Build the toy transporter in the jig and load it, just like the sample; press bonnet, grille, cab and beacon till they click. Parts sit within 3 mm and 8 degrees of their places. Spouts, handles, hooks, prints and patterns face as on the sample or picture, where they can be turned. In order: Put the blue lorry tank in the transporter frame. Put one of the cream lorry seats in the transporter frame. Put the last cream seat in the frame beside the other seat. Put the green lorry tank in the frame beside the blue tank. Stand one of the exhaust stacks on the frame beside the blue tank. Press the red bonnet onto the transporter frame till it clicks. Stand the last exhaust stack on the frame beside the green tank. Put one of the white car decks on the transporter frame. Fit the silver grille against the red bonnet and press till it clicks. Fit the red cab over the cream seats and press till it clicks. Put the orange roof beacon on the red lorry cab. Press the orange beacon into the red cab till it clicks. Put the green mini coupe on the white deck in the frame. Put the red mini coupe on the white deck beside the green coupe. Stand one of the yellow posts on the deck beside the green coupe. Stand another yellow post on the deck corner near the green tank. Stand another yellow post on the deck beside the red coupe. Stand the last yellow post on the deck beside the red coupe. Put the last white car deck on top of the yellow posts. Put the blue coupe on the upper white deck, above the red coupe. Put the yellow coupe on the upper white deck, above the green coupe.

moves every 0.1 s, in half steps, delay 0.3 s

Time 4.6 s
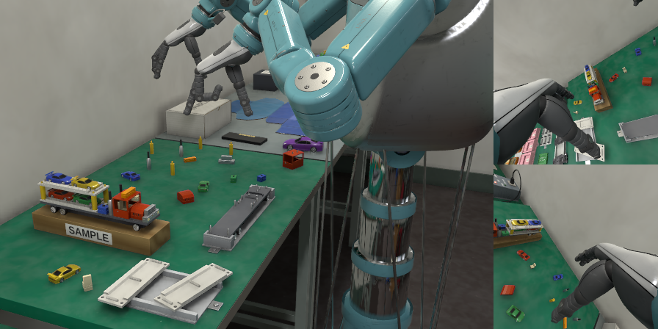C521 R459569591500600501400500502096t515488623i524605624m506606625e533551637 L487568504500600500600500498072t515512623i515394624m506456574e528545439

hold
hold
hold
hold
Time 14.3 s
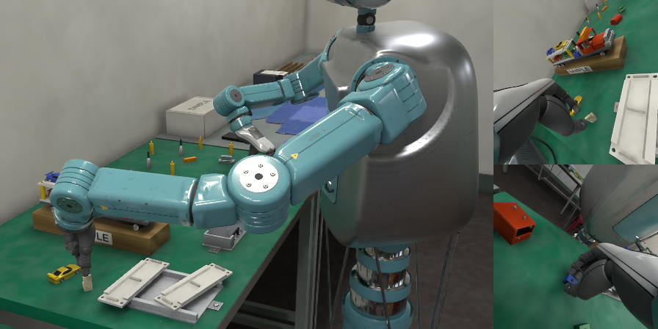C521 R512641605500600500578500437014t515532624i524561626m506560626e543593662 L426631469500600500550501413009t515470624i515436625m506456574e505583438

Rt501517495i499496498m500496497
R500492500m500495497
R501480497i499493498m500493497
R499458484500498500500
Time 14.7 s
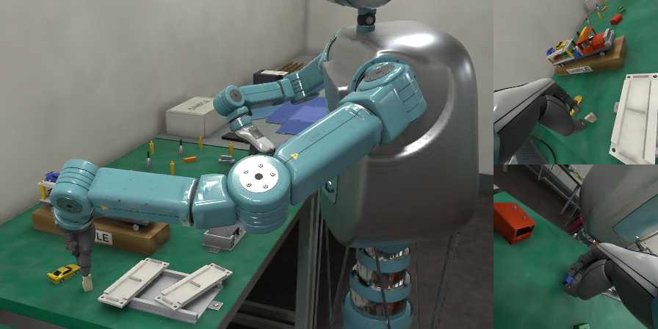C521 R512641605500600500578500437012t515531624i524558625m506558625e543593662 L426631469500600500550501413009t515470624i515436625m506456574e505583438

R496436462500494500500m499493497
R492434431500488500500e437512463
R489450401500484500500e411512442
R489470380499482498500e396506423
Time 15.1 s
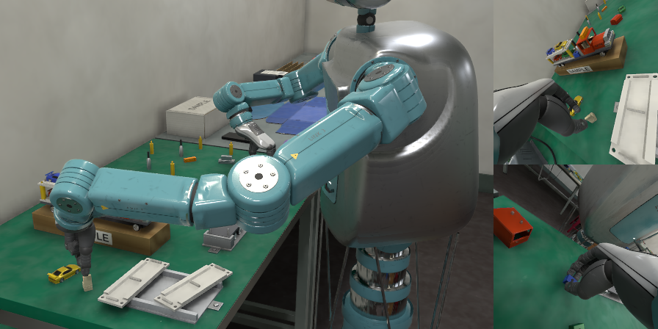C521 R512637603500600500578500438010t515533624i524558626m507559625e541592662 L426631469500600500550500413009t515470624i515436625m506456574e505583438

R487488369499480498500e398514402
R486498365498480501500e404508393
R487500366498480501500e414500387
R489504382498484501500
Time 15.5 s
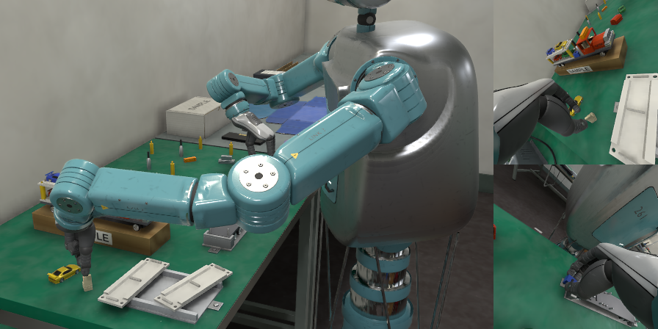C521 R510626585500600500584500446010t515533624i524558626m506559625e524594651 L426631469500600500550500413009t515470624i515436625m506456574e505582438

R491512405498486501500
R495520436498490501500
R497524466
R498520487499498498500
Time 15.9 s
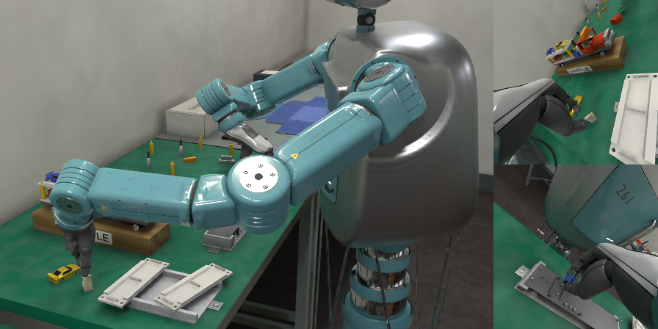C521 R507627555500600501591500460010t515533624i524558626m506559625e505596623 L426631469500600500550500413009t515470624i515436625m506456574e505583438

hold
hold
hold
R498502501
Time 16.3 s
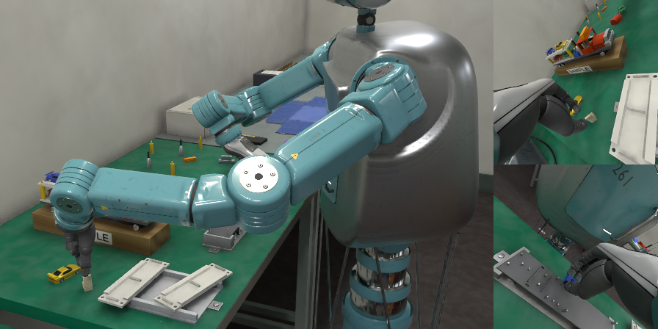C521 R506630548500600500593500463010t515533624i524558626m506559625e504597618 L426631469500600500550500413009t515470624i515436625m506456574e505583438

R497504502502498499500
R497506502
R498508501501498497500t502514496
R498510501
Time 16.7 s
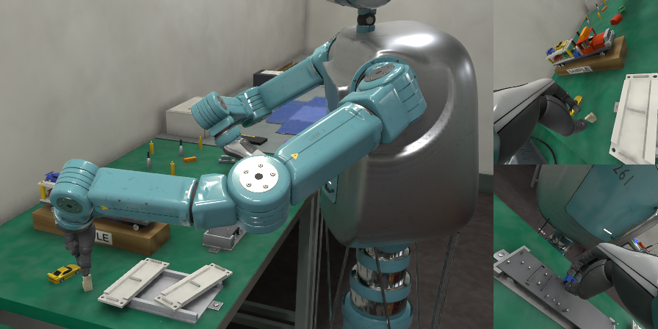C521 R506631548501600500593500463010t515533624i524558626m506559625e504597618 L426631469500600500550501413009t515470624i515436625m506456574e505583438

R500510500
R500510500
R500510500
R500510500
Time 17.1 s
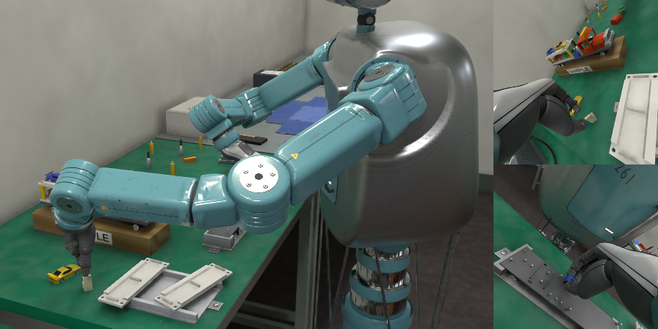C521 R505633549502600501594498465010t516533624i524559626m506559625e504597618 L426631469500600500550501413009t515470624i515436625m506456574e505583438

R500510500
R500508500
hold
hold
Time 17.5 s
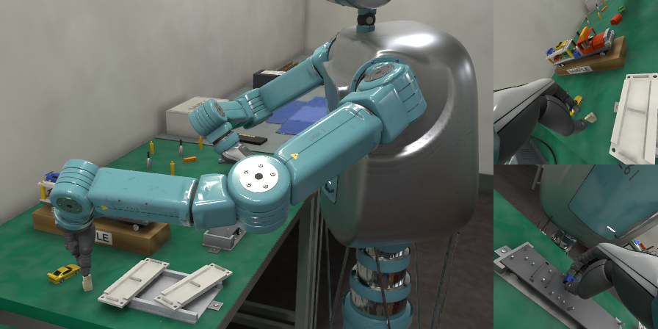C521 R506635549502600501593498465010t516533624i524559626m506558625e505598618 L426631469500600500550501413009t515470624i515436625m506456574e505583438

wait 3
Rt502513496
Rt501506498i499497499m500497499 L500506500
R498502501t500499500i500501500m500501500 L501514502499502498500
L502524503
R498500501t500499500i500502500m500502500 L503530505500502500500
R500498500t500498500i500502500m500502500 L505528504500502500500
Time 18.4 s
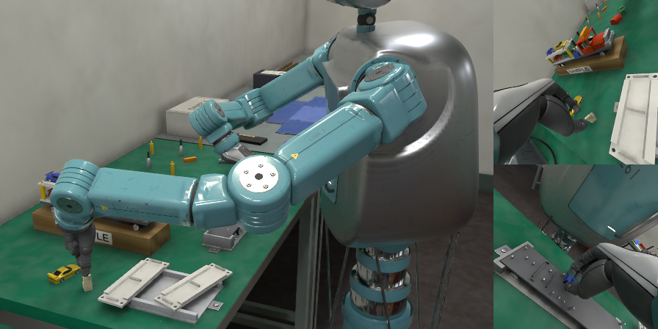C521 R506635549502600501593498465011t516533624i524558626m506558625e505598618 L426632469500600500550501413009t515470624i515436625m506456574e505583438

R500494500t500497500i500503500m500503500 L504520502t500496500i500502500
R500484500499500503500t500497500i500503500 L501510502t500494500i500504500
R498470501498504504500t500499500i500503500m500503500 L500506500
R489458505498516504500 Lt500495500i500504500
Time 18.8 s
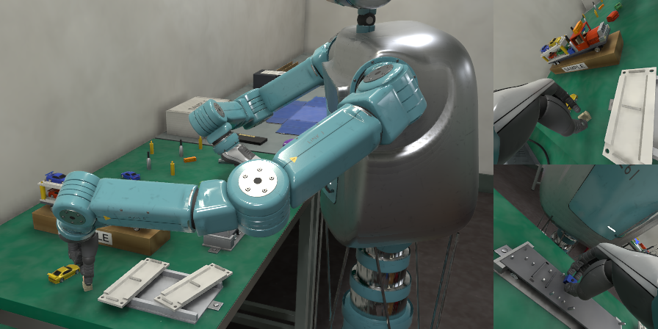C521 R505635549502600501593498465015t515531624i524561626m506561625e505598618 L427637470500600500548500412009t515470624i515436625m506456574e506585440

R477454508498530501500 Lt500495500i500504500
R458468513500548500500 Lt500495500i500504500
R446486517502562499500 Lt500495500i501505500
R445498518500566500500i499500500 Lt500495500i501505500
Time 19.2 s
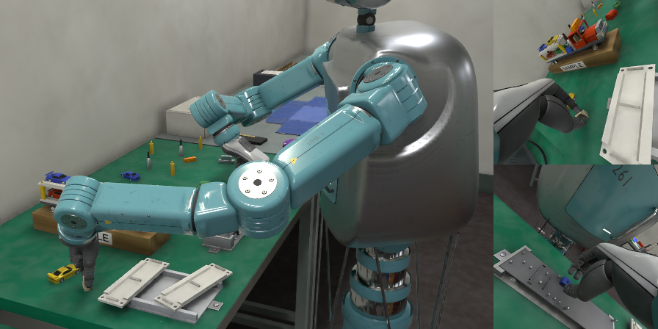C521 R504628549500600500591500458021t515529624i524564626m506564625e504595621 L427639470500600500548500412000t515464625i516441625m506457574e506585440

R449500517500562500500 Lt500497499i500503499
R463500513500546500500 Lt501493497i501507497m500500498
R476500507500528500500 Lt502489495i502510495m500500497
R489500502500514500500 L500500500i502510496m500500497
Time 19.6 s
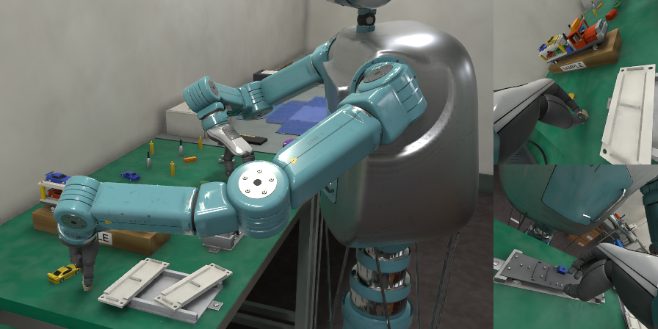C521 R495625552500600500569500427021t515529624i524565626m506564625e506595628 L427638470500600500548500412000t515461625i516444626m506457574e506585440

Lt501489496m500500497
Lm500500497
Lt501490497m500500497
hold
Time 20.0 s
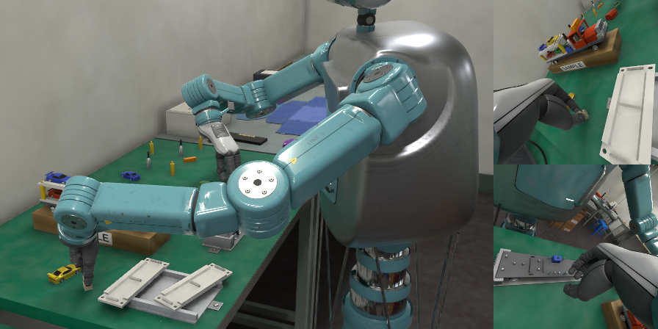C521 R489625554500600500549500413021t515529624i523565626m506564625e509595632 L427639470500600500548500412000t515459624i517445625m506456572e506585440

Rt499499500i500502500m500499500 Lm500500497
Rt499491502i499512502m499492494
Rt499476502i497526502m499481477 Lm500500497
Rt500466500i496533499m499481461
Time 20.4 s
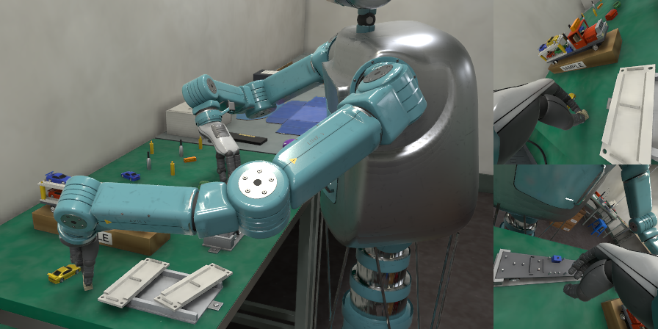C521 R489625554500600500549500413021t515529624i523565626m506564625e509595632 L427638470500600500548500412000t515459624i517444625m506456568e506585440

Rt501470497i495527496m501490460 Lm500499497
Rt501481496i494515496m501497477
Ri496506498
Rm500500496
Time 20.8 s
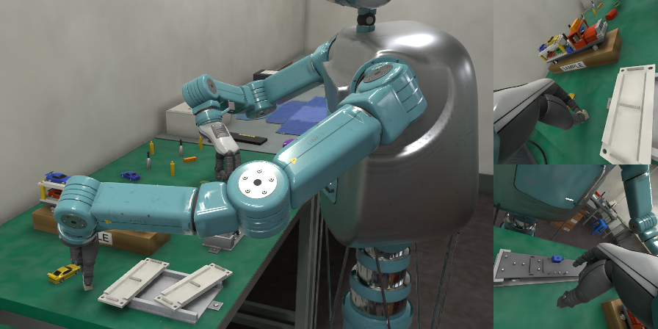C521 R489625554500600500549500413054t514501626i520596627m506543592e509595632 L427638470500600500548500412000t515459624i517444625m507456565e506585440

hold
R496500501500504500500t500510501i500495501 L500494500
R489500502498512501500t500516502i500490502 L501482502500502500500
R477500508500528500500t500516501i500488501 L511460509500504500500
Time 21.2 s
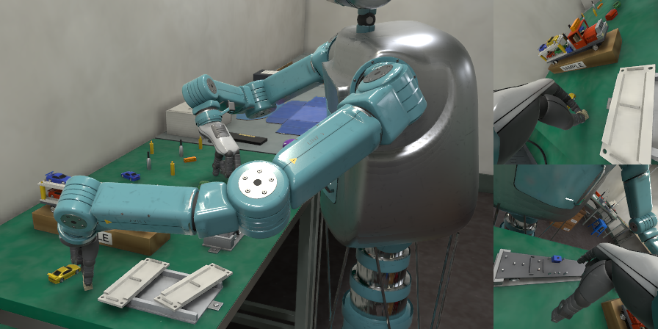C521 R489625554500600500549500413071t515488623i515606624m506543575e509595632 L427638470500600500548500412000t515459624i517444625m507455563e506585440

R463500513500548500500t500513500i500487500 L529436522500508500500
R451500516500562500500t500511500i500489500 L549430537500512500500e524480457
R441500520500572500500t500513500i500488500 L570442554500518500500
R435502522500576500500t500513500i500488500 L587464569502522499500
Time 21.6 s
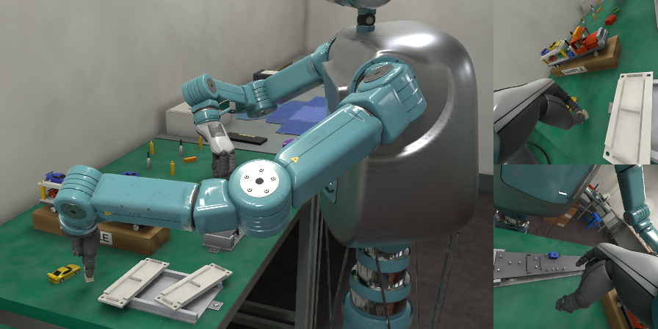C521 R484625555500600500531500405046t515506625i516591626m506543575e511595635 L429631472500600500546500411000t515459624i517444625m507455563e507584437

R432506521500576500500t500510500i500489500 L597484580502524499500
R432508521500576500500t500509500i500488500 L598496586502524499500
R432508521501576502500t500508500i500488500 L596502590502524499500
R432508521501576502500t500501499i500497499m500500499 L594502593501524497500
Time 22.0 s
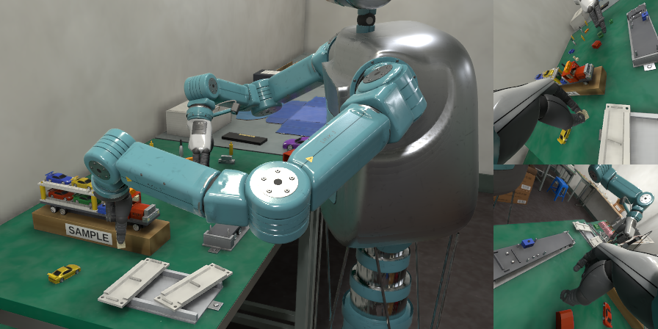C521 R471625560501600500479500402024t515520625i516576626m506543575e514596639 L446622485499600500532500405000t515459624i517444625m507455563e514583429

R432508521501578502500t500506498i500493498m500500498 L592502595501524497500
R432510521500578500500t500503500i500497500m500501500 L589500597502524499500
R434510520500576500500t500501500i500498500 L588500595502524499500
R433510518501576502500t500504499i500496499m500500498 L585500597502524499500
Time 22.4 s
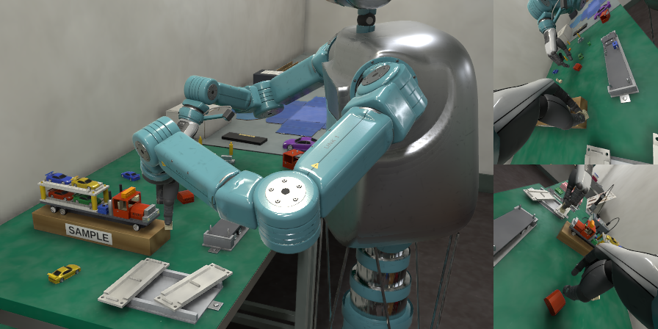C521 R459627564500600500436500423014t515526624i516567625m506543574e515597639 L464622502500600499518499402000t515459624i517444625m507455563e515585428

R433510518501578502500t500498500i500501500m500500501e478504452 L581500600502524499500e468518553
R434508520501578502500t500502500i500498500m501500500 L579500604500524500500
R437508521501576502500t500505499i500495499m500500498 L577500605500524500500
R445510518502568499500t500500501i499501501m500500501 L573500605502524499500
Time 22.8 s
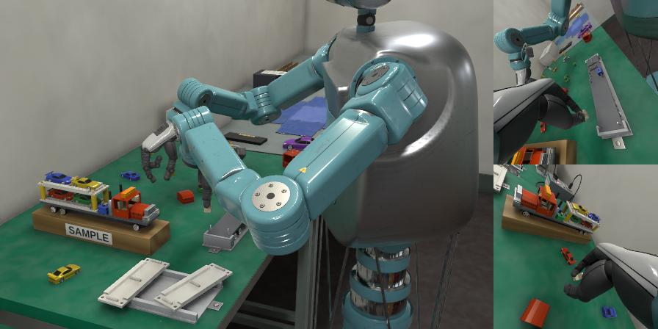C521 R445629568500600499405500469008t515530623i516563624m506544573e512600632 L482622522500600500501500400000t515459624i517444625m507455563e512589435

R456508513502556499500t500499500i500501500m500500501 L569500603502524499500
R471506507501538502500t500503500i500497500m500500499 L560506592500520500500
R485506503501520502500t500499500i500501500m500500501 L547518574500516500500
Rt500498501 L532526551502512499500
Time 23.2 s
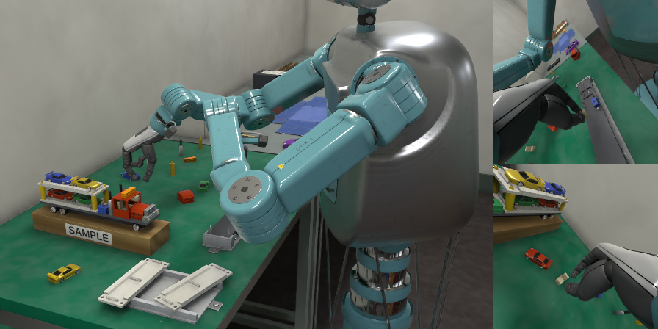C521 R432630572501600499402501520007t515531624i515562625m506543573e507599621 L498622544500600500483500401000t515459624i517444625m507455563e504594451

L518528527502508499500
R500500500500500500500 L507522510
hold
Lt502490497
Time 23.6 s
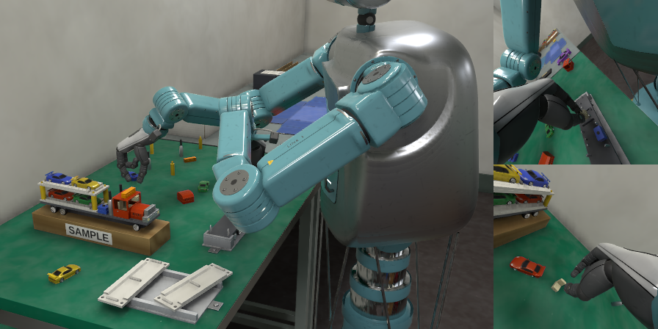C521 R429631573500600500405500533008t515530624i516563625m506543574e505599615 L506626558500600500473500404000t515459624i517444625m507455563e501597466

hold
hold
L499500498503500501500
L498504497508502497500
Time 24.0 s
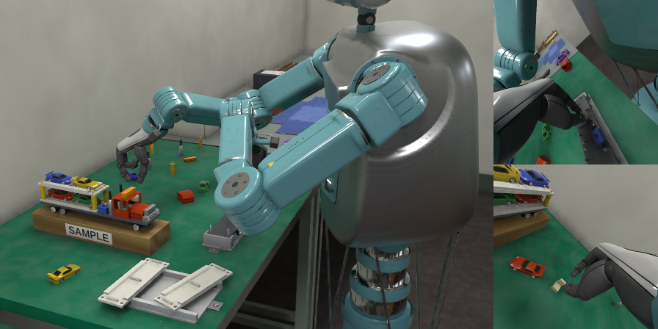C521 R429631573500600500406500533009t515529625i516564625m506543575e505599615 L507628558500600500472500404000t515459624i517444625m507455563e502599467

L498506497
L499508498503502498500
L500508500
L500510500
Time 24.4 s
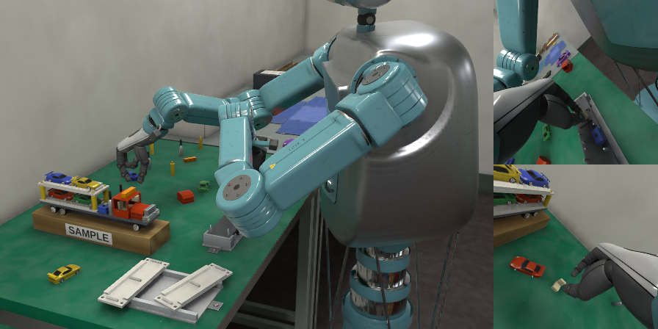C521 R429631573500600500406500533009t515529625i516564625m506543575e505599615 L507629558501600503471503404000t516459624i517444625m507455563e502599466

L500510500
L500510500
L500510500
L500510500
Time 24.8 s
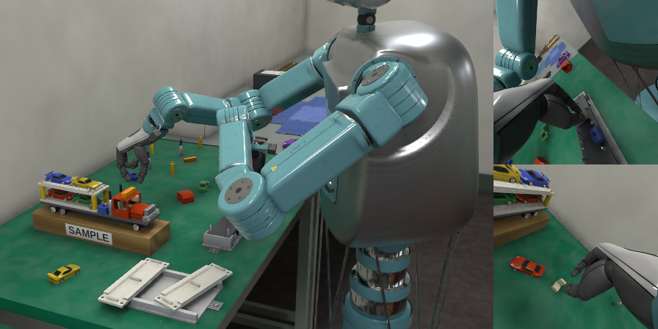C521 R429631573500600500405500533009t515529625i516564625m506543575e505599615 L507630558502600504470504405000t516459624i517444625m507455563e503600465

L500508500
L500506500
hold
hold
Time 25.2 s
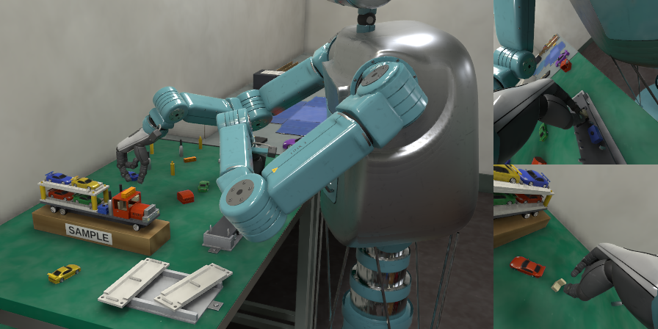C521 R429631573500600500405500533009t515529625i516564625m506543575e505599615 L507632558502600504471504405000t516459624i517444625m507455563e504601465

R498502497500506500500 L500502500t501495498i500505498
R497508492500512500500 Lt500501500i500501500
R496520491502512499500 L500500500i500499500
R497532495502508499500 L499498498t500501500i500498500
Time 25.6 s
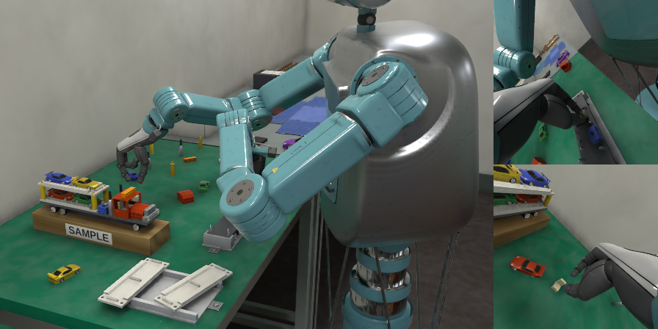C521 R429631573500600500406500534009t515529625i516564625m506543575e505599614 L507632558502600504471504405000t516459624i516444625m507455563e504601465

R499532498 Lt500502500i500498500
R500524500t500504500i500499501 L500496500t500503500i500498500
R500514500t500506500i500497501 L501484502497500502500t500507500i499495500m500502503
R500506500t500506500i500495500 L500466500493498504500m500503505
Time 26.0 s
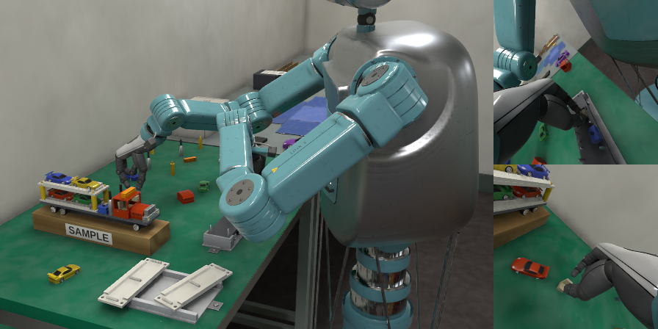C521 R429636571500600500408500540009t515529625i516564625m506543575e505600611 L507632558502600504471504405000t515461624i516442625m507455563e504601465

Rt500505500i501493500 L493440490493494504500i499498500m500499505
Rt500505500i501494500 L487416473498486501500i500501500m500500505
Rt500505500i501494500 L470404445499474498500
Rt500505500i501494499 L457406421499462498500i500501500m500500502
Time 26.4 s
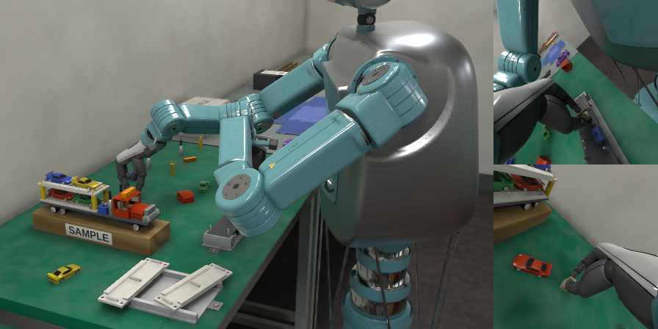C521 R429638571500600500408500540002t515535625i516560626m506543575e505601611 L506627558500600501472501404004t515467624i515437625m507458567e502599466

Rt500502499i500496499 L450428408500454500500m500500502
Rt500506498i500493498m500500498 L451454410500456500500m500500502
Rt501510496i501490496m500500497 L463480431499466498500m500500502
Rt501511496i502489496m500500497 L475494456499478498500m500500502
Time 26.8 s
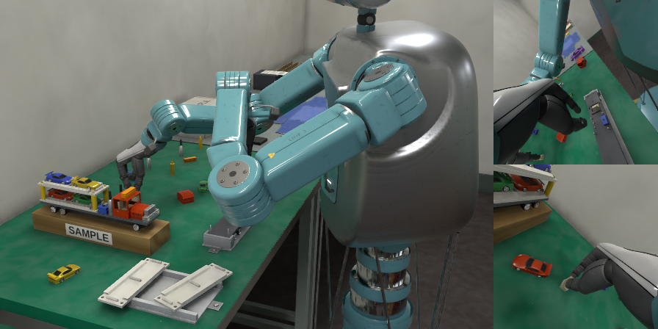C521 R429638571500600500408500540000t515539625i517555626m506543575e505601611 L500608545500600500493500400005t515468624i516438625m507457571e499590458

Rm500500497 L488500479
Rm500500497
Rm500500497 L500500500498500501500m499499501
Rm500500497
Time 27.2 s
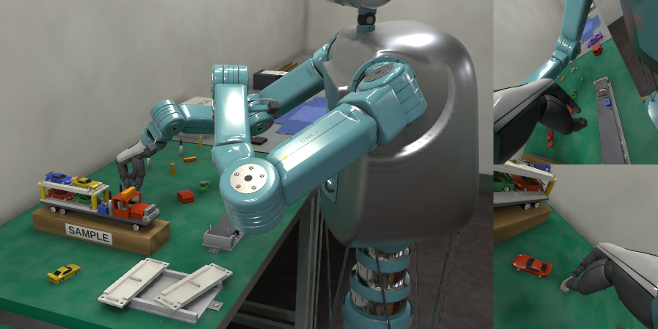C521 R429638571500600500408500540000t515539624i516554626m506544572e505601611 L493604532500600500515500401005t515468624i515438626m507457573e503586444

hold
Rm500500497 B497497500
B489488499
Rm500500497 B478477499
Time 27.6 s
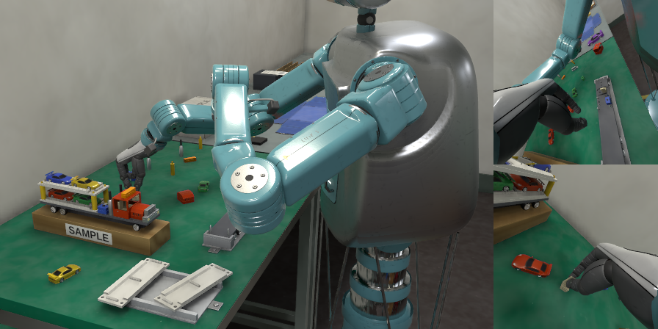C521 R429638571500600500408500540000t515540624i516554626m506544568e505601611 L493604532500600500515500401005t515468624i515438626m506456574e503586444

B469468498
B465463498
Rm500501499 B465464498
B470470498
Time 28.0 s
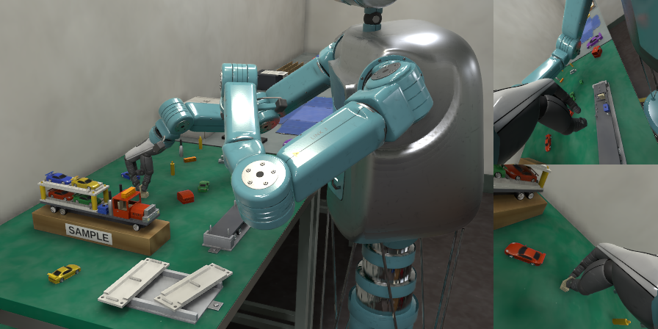C521 R435638578500600500408500540000t515540624i516554626m506544565e510601616 L499604538500600500515500401005t515468624i515438626m506456574e508586448

B480479499
B492491500
hold
hold
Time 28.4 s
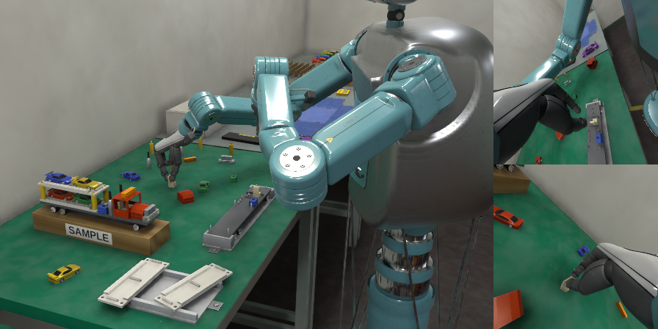C521 R451638594500600500409500541000t515540624i516554626m506545563e526601631 L514603554500600500514500401005t515468624i515438626m506456574e522586464

hold
hold
hold
hold
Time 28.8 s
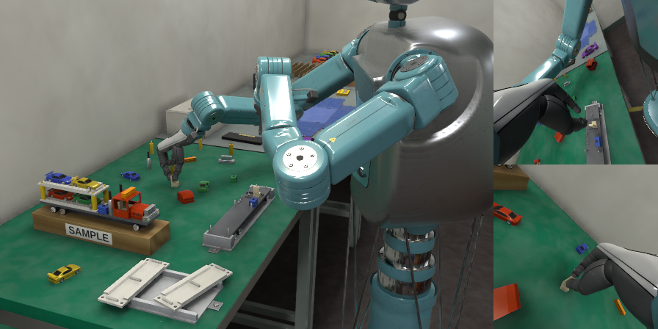C521 R451638594500600500409500540000t515540624i516554626m506545563e528601633 L514604554500600500514500401005t515468624i515438626m506456574e525586466

Lt500501500i500498500
Lt500509502i500488502m500499507
Lt499524502i501474502m499489531
Lt500533500i505466500m498461547
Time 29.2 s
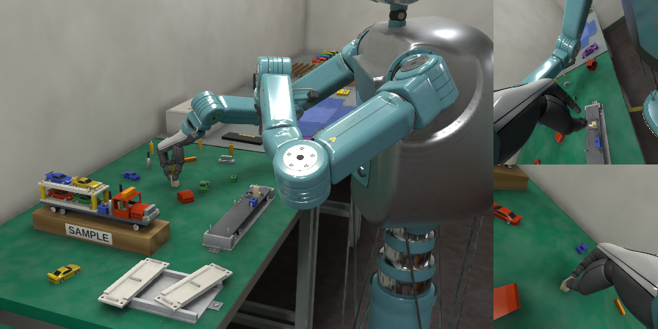C521 R451638594500600500409500540000t515540624i516554626m506545563e528601633 L514604554500600500514500401005t515468624i515438626m506456574e524586466

Lt500534497i506471498m500447540
Lt501523496i506481496m502456517
Li504492498m502475502
Lm501486499
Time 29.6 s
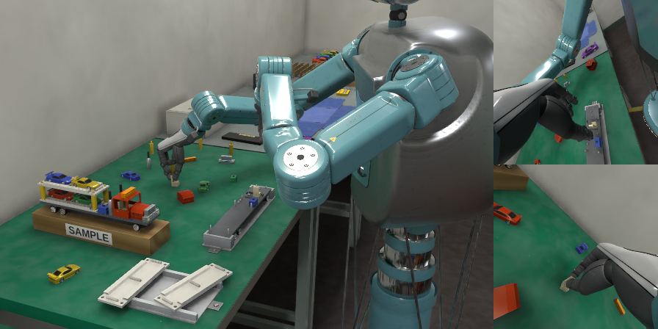C521 R451638595500600500409500540000t515540624i516554626m506545563e528601633 L514604554500600500514500401059t515495626i518407627m504433617e525586466

Li501497499m500492500
hold
R500498500 L499500498t500491502i500503501m500504500
R502488499 L494500487500494500500t500485502i500509501m500510500
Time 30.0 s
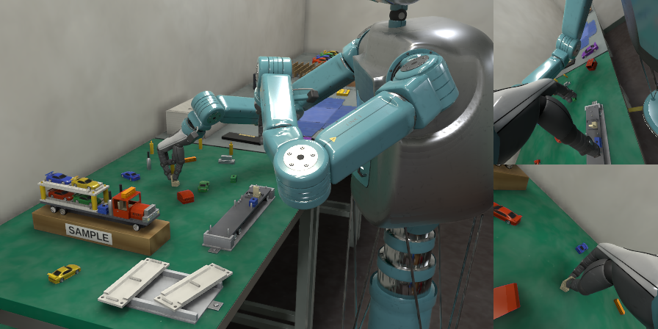C521 R451638595500600500409500540000t515540624i516554626m506545563e528601633 L515604554500600500514500401096t516512623i523395625m506394625e525586466

R503472498500496500500 L484500472500484500500t500483501i500512500m500512500
R515450490500486500500 L469500444500470500500t500488500i500510499m500512500
R528434481500472500500 L454500417500460500500t499489500i501509500m500512500
R548440468500456500500 L443500394500450500500t499487500i501512500m500512500
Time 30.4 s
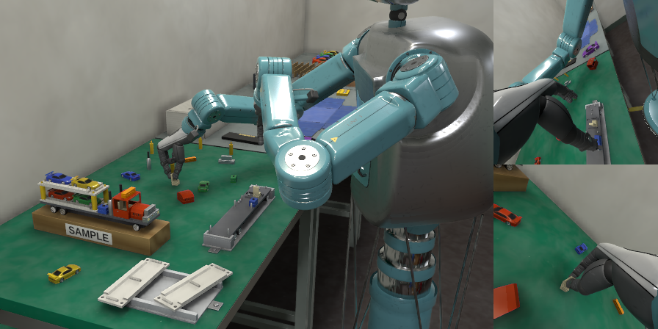C521 R451636594500600500408500540000t515540624i516554626m506545563e528600634 L513604552500600500519500402079t516498625i523405626m506403625e526585463

R565456457500442500500 L435500382500446500500t500485500i500513500m500512500
R576478449500434500500 L432502377500444500500t500489500i500511500m500512500
R583492444499432498500e517508537 L433502379500444500500t500491500i500512500m500512500
R586500442501430497500 L439500387498446501500t500498500i500507500m500507500
